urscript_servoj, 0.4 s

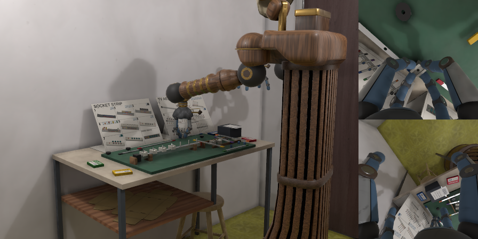R joints 102 116 -94 106 114 -79 -89, 451 -678 318, 0 0 -100, 0 100 0, 195, tips 0 -110 179, 109 0 179, 0 109 179, -109 0 179. L joints 0 75 -86 68 74 -88 54, 709 -167 42, 0 0 -100, -97 24 0, 26, tips 0 23 178, 22 0 177, 0 -23 178, -21 0 177. Torso joints 343. Base. Camera -612 1918 573, 53 -83 -17, -84 -54 0
servoj([1.7817, 2.0289, -1.6451, 1.8573, 1.9954, -1.3787, -1.5530]) # right
rq_move(0) # right
set_thumb([0.000, -0.110, 0.179]) # right
set_index([0.109, 0.000, 0.179]) # right
set_middle([0.000, 0.109, 0.179]) # right
set_ring([-0.109, 0.000, 0.179]) # right
servoj([0.0059, 1.3013, -1.5012, 1.1955, 1.2914, -1.5353, 0.9399]) # left
rq_move(221) # left
set_thumb([0.000, 0.023, 0.178]) # left
set_index([0.022, 0.000, 0.177]) # left
set_middle([0.000, -0.023, 0.178]) # left
set_ring([-0.021, 0.000, 0.177]) # left
set_torso([0.343])
set_base([0.000, 0.000, 0.0000])

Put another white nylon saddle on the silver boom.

servoj([1.7823, 2.0295, -1.6448, 1.8592, 1.9952, -1.3780, -1.5517]) # right
servoj([0.0854, 1.3626, -1.4718, 1.3453, 1.3420, -1.6175, 0.9985]) # left
rq_move(240) # left
set_thumb([0.000, 0.011, 0.173]) # left
set_index([0.008, 0.000, 0.170]) # left
set_middle([0.000, -0.006, 0.170]) # left
set_ring([-0.007, 0.000, 0.170]) # left
set_base([0.000, 0.000, -0.0001])
